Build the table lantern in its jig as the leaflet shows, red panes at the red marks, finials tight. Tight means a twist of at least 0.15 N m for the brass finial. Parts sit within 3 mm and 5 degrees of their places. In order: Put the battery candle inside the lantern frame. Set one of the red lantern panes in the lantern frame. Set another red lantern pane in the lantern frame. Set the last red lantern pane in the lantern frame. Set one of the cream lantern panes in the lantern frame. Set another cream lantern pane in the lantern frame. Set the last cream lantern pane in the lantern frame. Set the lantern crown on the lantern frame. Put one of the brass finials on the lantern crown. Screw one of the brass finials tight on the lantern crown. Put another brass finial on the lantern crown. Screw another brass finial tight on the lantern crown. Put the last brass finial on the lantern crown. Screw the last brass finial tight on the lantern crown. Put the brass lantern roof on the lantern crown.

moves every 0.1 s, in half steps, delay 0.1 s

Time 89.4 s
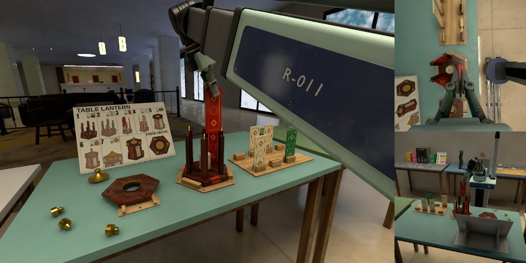C515 R514510403538591519544500410003e503468371

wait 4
R500504500
R500508500
R500512500
R502512501
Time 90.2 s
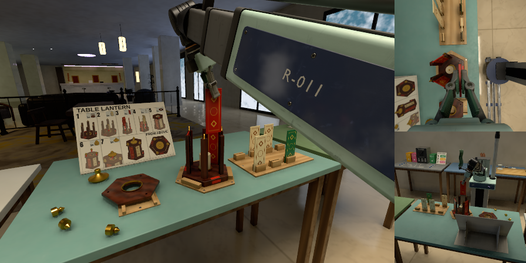C515 R514511403538591519544500410003e503469371

R502512501
R502512501
R500514500
R500514500
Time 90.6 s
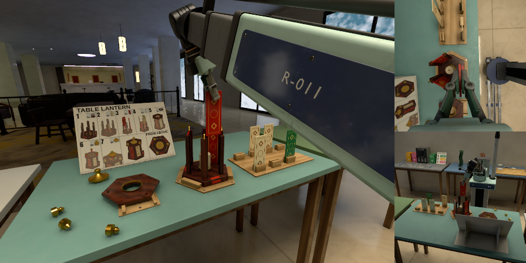C515 R514513403538591519544500410003e503470371

R500514500
R500512500
hold
R500504500
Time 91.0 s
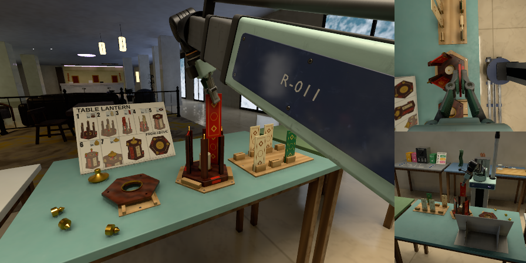C515 R514515403538591519544500410003e503472371

hold
hold
hold
R500514500
R500532500
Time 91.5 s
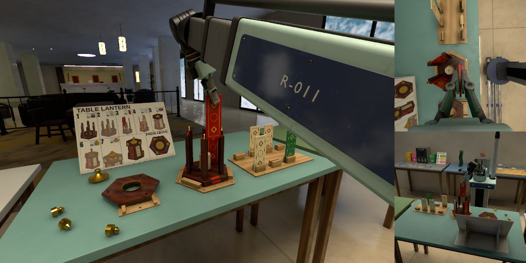C515 R514516403538591519544500410003e503473371

R500566500
R500594500
R501614498
R500620497
